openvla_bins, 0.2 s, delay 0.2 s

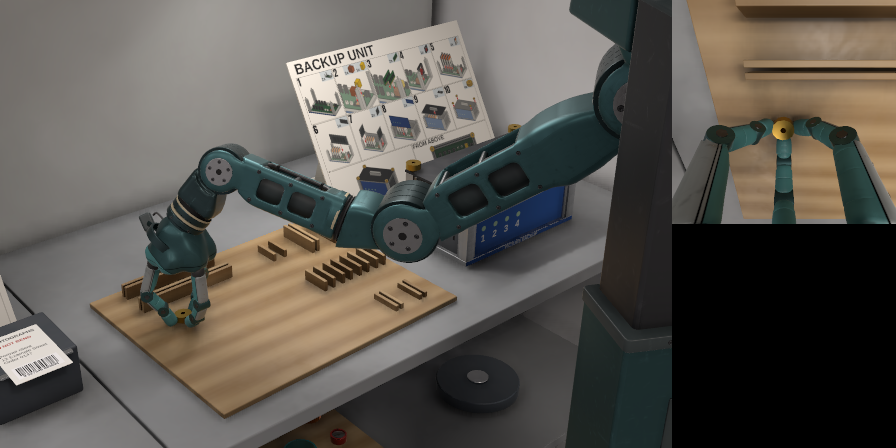R -220 134 1458, 0 88 47, 98 -9 16, 18, tips 0 -22 152, 18 10 152, -8 5 151. Base. Camera 816, -1 -89 -46

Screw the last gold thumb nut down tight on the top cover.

128 128 128 128 128 128 6 128 128 128 128 128 128 128 128 128 128 128 128
